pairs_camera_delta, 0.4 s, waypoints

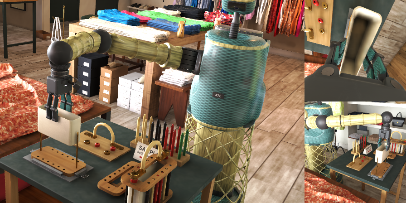R -347 44 1416, -10 93 35, -54 25 -80, 55. Base. Camera 801, 10 -93 -36

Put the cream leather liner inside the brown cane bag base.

position x=-8 y=+74 z=+29 rotation rx=-0.1 ry=+0.0 rz=-0.1 grip=-11
